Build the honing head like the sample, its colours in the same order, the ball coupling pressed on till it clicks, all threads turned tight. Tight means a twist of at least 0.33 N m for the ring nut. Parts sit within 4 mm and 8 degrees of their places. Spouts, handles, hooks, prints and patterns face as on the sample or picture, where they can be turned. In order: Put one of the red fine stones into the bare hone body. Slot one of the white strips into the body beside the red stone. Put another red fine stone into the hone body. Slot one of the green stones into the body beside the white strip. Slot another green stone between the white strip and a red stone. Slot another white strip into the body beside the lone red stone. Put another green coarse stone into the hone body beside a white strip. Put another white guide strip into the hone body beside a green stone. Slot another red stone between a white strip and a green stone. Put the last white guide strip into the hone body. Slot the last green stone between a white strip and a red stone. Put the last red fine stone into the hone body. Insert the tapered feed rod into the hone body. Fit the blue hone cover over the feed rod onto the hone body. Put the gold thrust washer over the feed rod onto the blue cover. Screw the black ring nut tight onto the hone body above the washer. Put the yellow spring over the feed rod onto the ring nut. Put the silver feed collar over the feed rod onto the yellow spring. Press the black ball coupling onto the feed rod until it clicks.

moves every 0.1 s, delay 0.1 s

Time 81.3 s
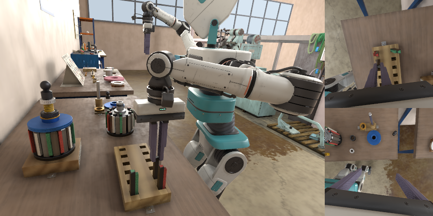C520 R474522565500600500484500599128e533480604 L501582365500600500406500466012e574524349

L500476501
L499469502
L498471507500498500500
L496478516500496500500
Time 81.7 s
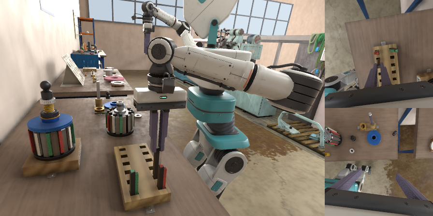C520 R474522565500600500484500599128e533480604 L501573365500600500406500466012e572523350

L491485531500492500500e482486502
L486490546500488500500e476482503
L484492555500486500500e468479506
L484492559500485500500e464478509
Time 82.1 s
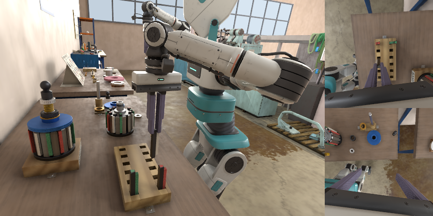C520 R474522565500600500484500599128e533480604 L497565378500600500411500455012e565517351

L483492560501484500500
L482492561501484500500
L482492561501484500500
L483492561501484500500e457476528
